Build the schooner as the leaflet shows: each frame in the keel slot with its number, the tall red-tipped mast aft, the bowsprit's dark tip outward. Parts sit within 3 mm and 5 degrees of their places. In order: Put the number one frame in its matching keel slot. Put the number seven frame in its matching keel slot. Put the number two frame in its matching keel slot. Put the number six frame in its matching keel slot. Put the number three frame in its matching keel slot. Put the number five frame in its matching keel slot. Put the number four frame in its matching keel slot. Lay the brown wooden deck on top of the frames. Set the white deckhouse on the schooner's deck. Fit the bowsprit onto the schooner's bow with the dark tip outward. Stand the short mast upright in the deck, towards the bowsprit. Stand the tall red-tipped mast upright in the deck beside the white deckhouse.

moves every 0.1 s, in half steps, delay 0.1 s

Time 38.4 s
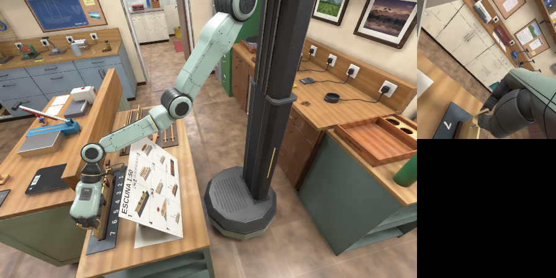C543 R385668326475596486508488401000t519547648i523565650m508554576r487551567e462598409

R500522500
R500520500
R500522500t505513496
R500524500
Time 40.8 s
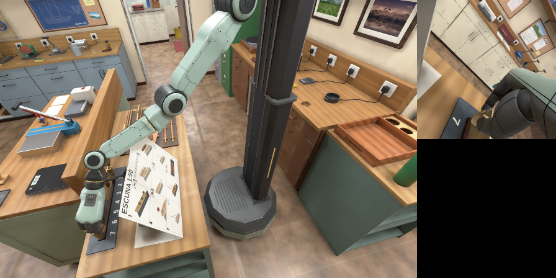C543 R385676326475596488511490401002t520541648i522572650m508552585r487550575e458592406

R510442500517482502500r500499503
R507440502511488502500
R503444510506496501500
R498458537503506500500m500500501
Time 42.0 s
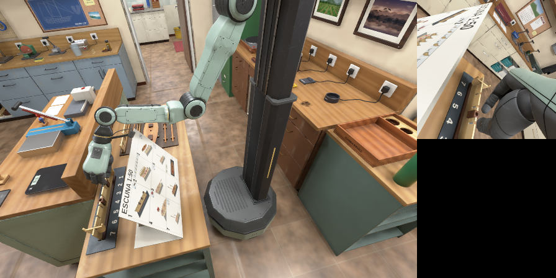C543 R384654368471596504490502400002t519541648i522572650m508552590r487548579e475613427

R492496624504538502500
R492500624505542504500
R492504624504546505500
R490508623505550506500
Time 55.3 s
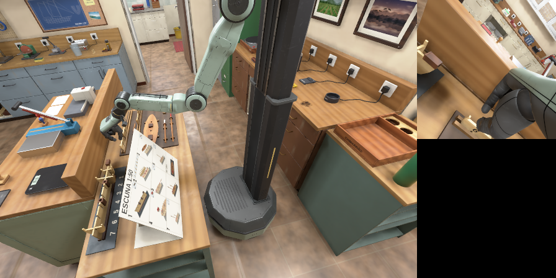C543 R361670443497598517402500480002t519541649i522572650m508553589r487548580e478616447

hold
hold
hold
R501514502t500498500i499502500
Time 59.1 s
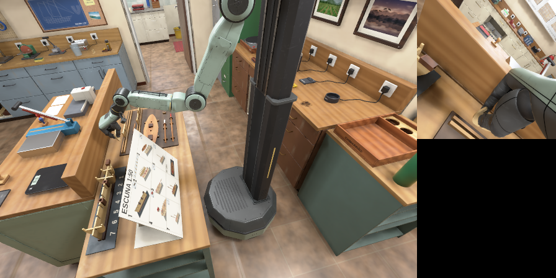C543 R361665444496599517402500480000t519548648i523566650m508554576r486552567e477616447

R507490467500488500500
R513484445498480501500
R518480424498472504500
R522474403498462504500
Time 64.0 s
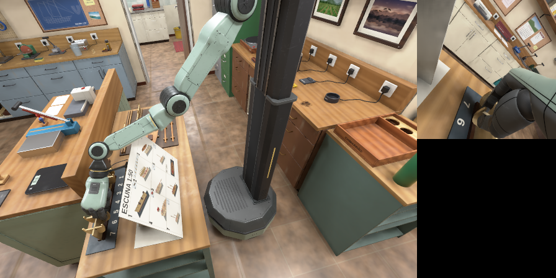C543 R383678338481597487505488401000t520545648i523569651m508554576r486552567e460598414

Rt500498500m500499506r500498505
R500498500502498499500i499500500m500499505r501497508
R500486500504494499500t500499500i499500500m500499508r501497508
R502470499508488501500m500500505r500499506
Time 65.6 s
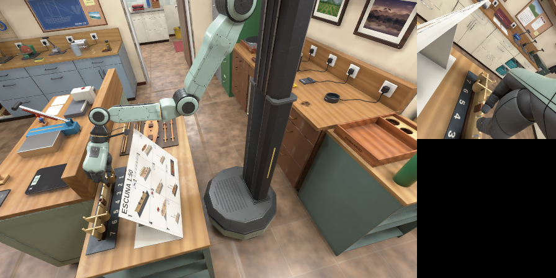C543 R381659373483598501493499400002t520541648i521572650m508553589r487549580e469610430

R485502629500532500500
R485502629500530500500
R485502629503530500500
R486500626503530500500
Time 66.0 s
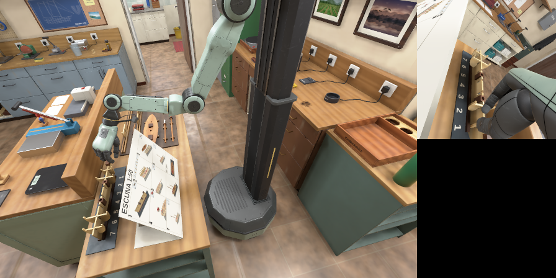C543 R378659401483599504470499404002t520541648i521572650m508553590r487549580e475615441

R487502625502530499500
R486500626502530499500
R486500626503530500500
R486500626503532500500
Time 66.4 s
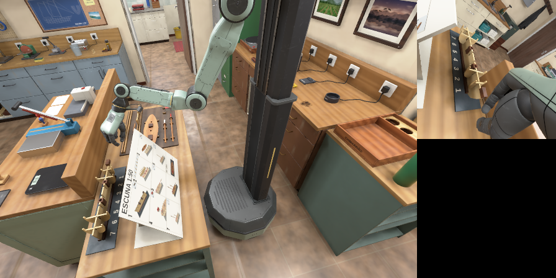C543 R374659429485599508450499414002t520541648i521572650m508553590r487549580e478617450

R486500626502530499500
R486500626500530500500
R486500626501530502500
R486500626503530500500
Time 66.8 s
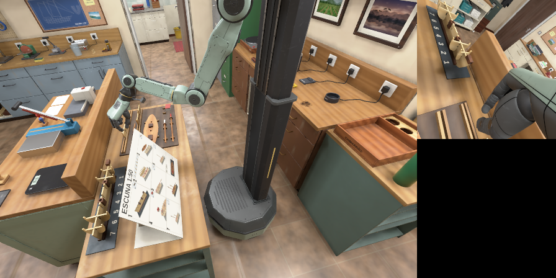C543 R371659457488599511431499428002t520541648i521572650m508553590r487549580e478616458

R484498625503530500500
R484500625503530500500
R486500626503530500500
R486500626500530500500
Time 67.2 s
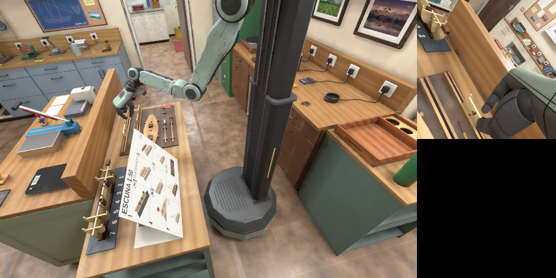C543 R368659485491599514416500445002t520541648i521572650m508553590r487549580e475613467

R486498626500530500500
R484498625503530500500
R485504616503530500500
R487514605503526500500
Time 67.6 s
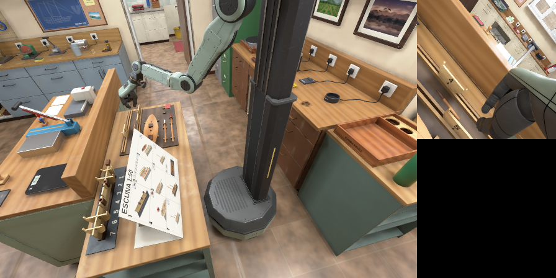C543 R365659513494599515406500466002t520541648i521572650m508553590r487549580e470607477

R491534577503518500500
R493552548501510502500
R497552522501506502500
R498538507
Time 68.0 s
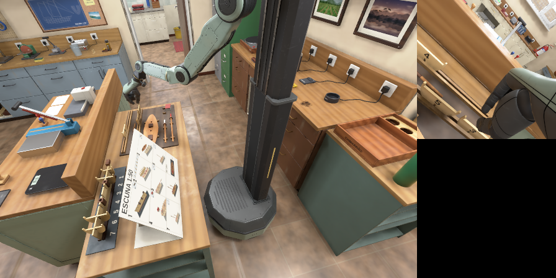C543 R363666531497599516402500480002t520541648i521572650m508553590r487549580e465600486

R498518497
R499506496
hold
hold
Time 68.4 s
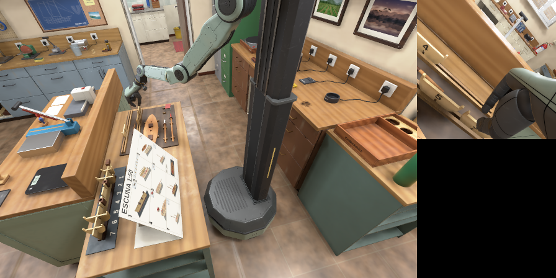C543 R363671532497599517402500481002t520541648i521572650m508553590r487549580e464599487

R498514501t500497501i500502500
R498530501501498502500t500496501i500503500
R498536501
R498536501t500498500
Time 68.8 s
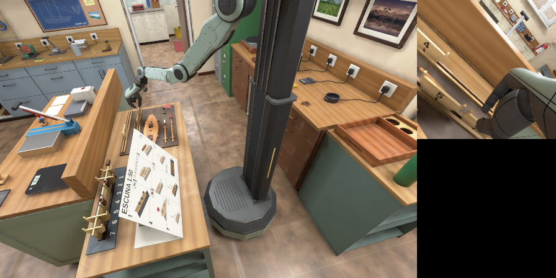C543 R362675532496598517402500480005t520539649i521573650m508553590r487549580e463598487

R500532503
R501528502
R498516501
hold
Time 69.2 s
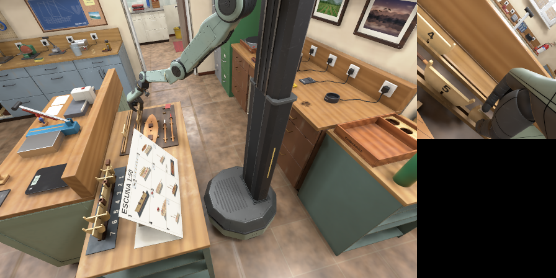C543 R362682533496598517402500480007t520537649i521575650m508553590r487549580e460595489

hold
hold
Rt500505500i500496500
Rt500506500i500495500
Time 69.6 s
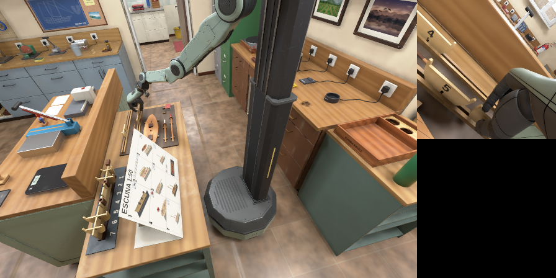C543 R362683533496598517402499480007t520537649i521574650m508553590r487549580e460594490

Rt500506500i501494500
Rt500506500i501494500
Rt500505500i501494500
Rt500506500i501494500
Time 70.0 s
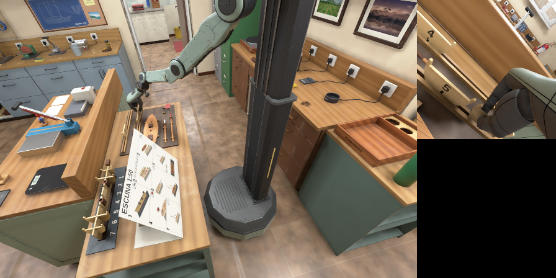C543 R362683533496598517402499480000t520545649i522567651m508553590r487549580e460594490

R500494500t500504499i500496499
R500484500t500509496i501491496m500500497r500500497
R500470500t501515494i502485494m500499496r500500496
R502456499t502516494i503485494m500500496
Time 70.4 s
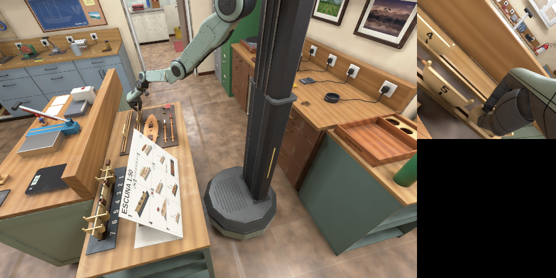C543 R362680533496598517402500480000t519546649i522566650m508553588r487549578e460595489

R500444500i503484494m500500496r500500497
R500440500m500500496r500500497
R500446500m500500496r500500497
R502462499m500500496r500501497
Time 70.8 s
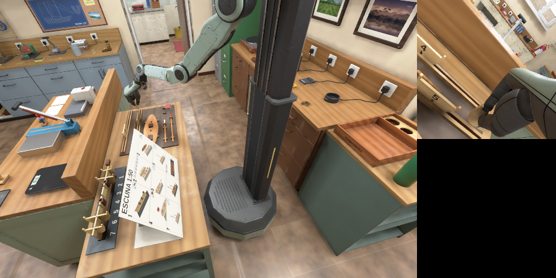C543 R362668533496598517402499480000t519547648i523565650m508552582r487549574e464599487

R500476500m500500496r500501497
hold
Rm500501497r500501497
hold
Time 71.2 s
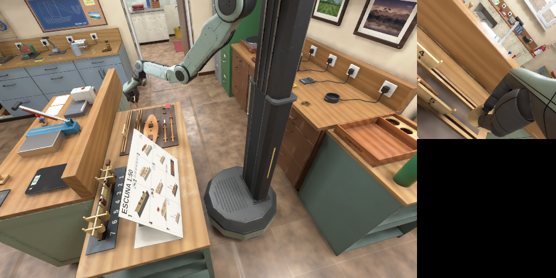C543 R362664533496598517402499480000t519547648i523565650m508553578r487550570e465600486

hold
R501496484500496500500t503515495m500501499r500501499
R502492466500492500500
R505490444500486500500
R506488422498480501500
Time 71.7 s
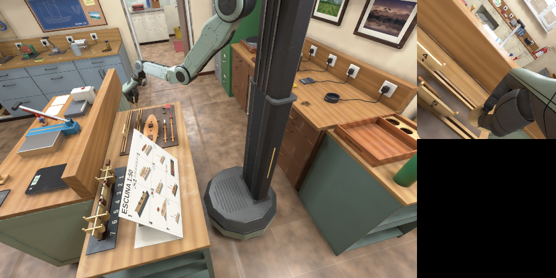C543 R362663529495598517403499477000t519547648i523565650m508554576r487551568e465601485

R508484401498474501500
R509480386497470502500
R511478382497470502500
R511478379497470502500
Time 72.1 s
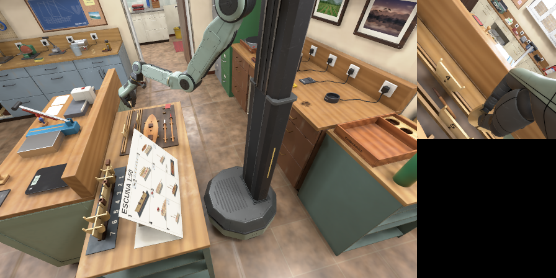C543 R364659509491598515409498459000t519547648i523565650m508554576r487551568e470608476

R510480377497468502500
R510482377497468502500
R508484378496468501500
R508486376496468501500
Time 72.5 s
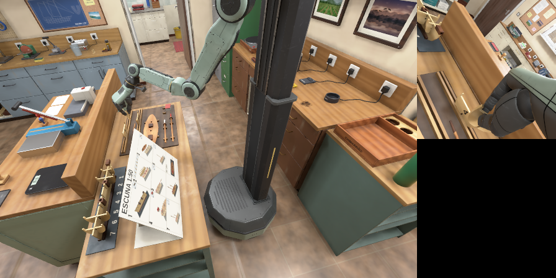C543 R366655482485598512420495440000t519547648i523565650m508554576r487551568e474613467

R507488377497468502500
R510490377497468502500
R510492377497468502500
R510496377497466502500
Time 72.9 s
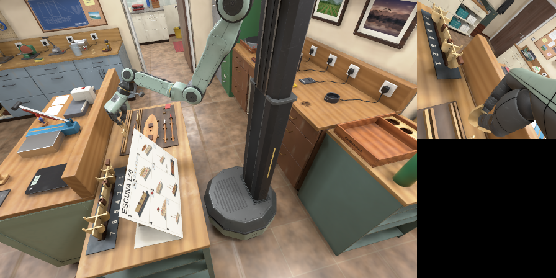C543 R368652455482598506437493422000t519547648i523565650m508554576r487551568e476615459

R508498378497468502500t504515495
R508500378496468501500
R507502377496468501500
R508506378497468502500
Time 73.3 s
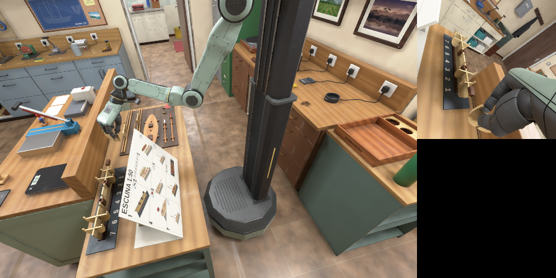C543 R370652427479598500458491409000t520547648i523565650m508554576r487551568e474614451

R508508378497468502500
R508508378497468502500
R508506378497468502500
R509508383497470502500
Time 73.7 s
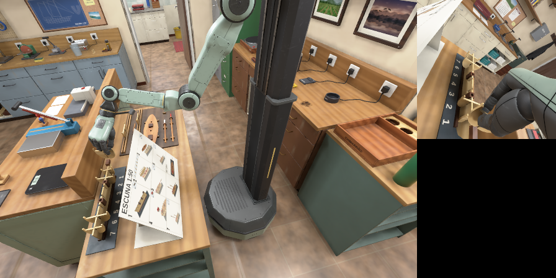C543 R372653400479598494482490402000t520547648i523565650m508554576r487551568e469612443

R507508400497474502500
R506512418497480502500
R504520442497486502500
R502528466498490501500
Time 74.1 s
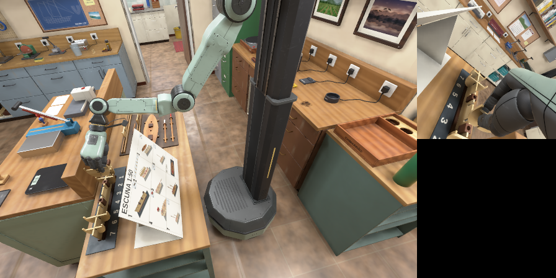C543 R374655377479597488502488401000t520547648i523565650m508554576r487551568e464607434

R501532484
R499528496
R500518500498500501500
hold
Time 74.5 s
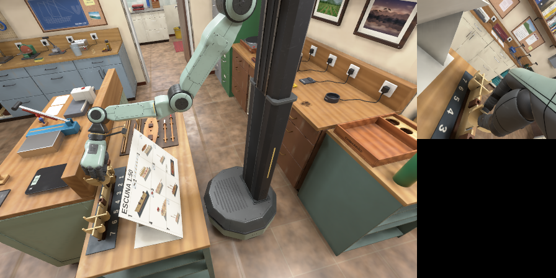C543 R374662372480597487506488401000t520547648i523565650m508554576r487551568e462606432

hold
hold
R501510502500498500500
R501522502500496500500
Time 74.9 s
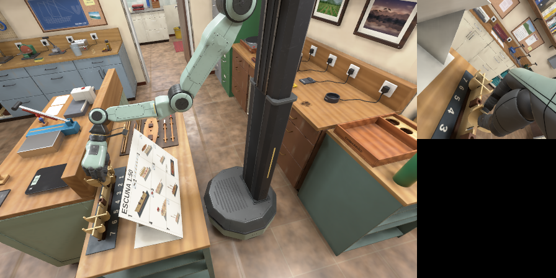C543 R374663372479597486506487401000t520547648i523565650m508554576r487551568e462606432

R500528503
R498530501
R500528500
R502524499
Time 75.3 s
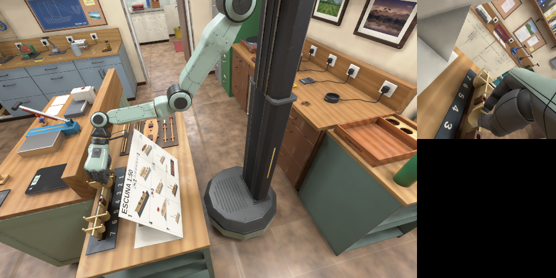C543 R374668373479597486508487401000t520547648i523565650m508554576r487551568e461605432

R500524500
R500526500t505515495
R498526501
R500524500
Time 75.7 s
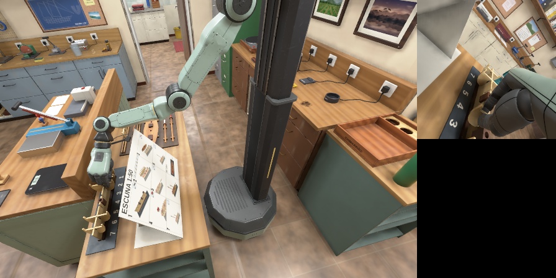C543 R374674373479597486508487401000t520547648i523565650m508554576r487551568e460604432

R500514500
hold
hold
Rt503511497i501488496
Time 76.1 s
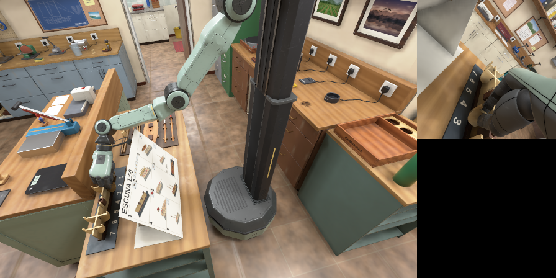C543 R374677373479597486508487401000t520547649i523565650m508554576r487551568e459603432

Rt501504499i500496499
Rt500499500i501500500
Ri501500500
Ri500501500
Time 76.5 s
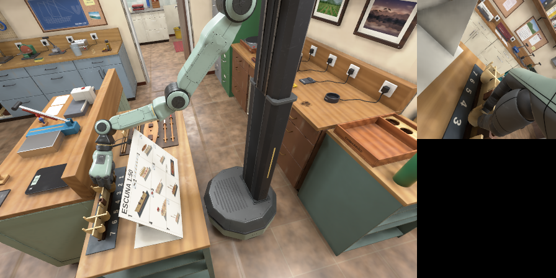C543 R374677373479597486508487401000t519546649i522566651m508554576r487551568e459603432

Rt501500500
Rt501497499i500503499
Rt500495500i499505499m500498503r500499503
Rm500499505r500498507
